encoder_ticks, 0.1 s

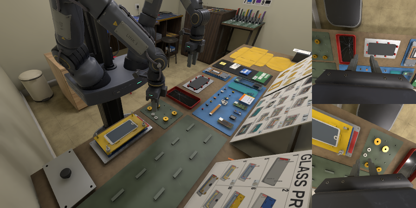R joints -20 44 9 108 -35 44 29, 403 -28 89, -1 0 -100, -46 89 0, 24. L joints 1 8 -10 120 -24 50 3, 349 302 172, 0 0 -100, 1 100 0, 35. Torso joints 511. Base. Camera 755 -377 533, -54 54 -65, 70 72 1
1821,2551,2148,3271,1645,2552,2374,24,2064,2143,1932,3415,1776,2619,2085,35,511,0,0,2048

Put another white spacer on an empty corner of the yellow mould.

1806,2588,2124,3276,1625,2505,2411,23,2064,2142,1932,3415,1777,2619,2085,35,511,0,0,2048
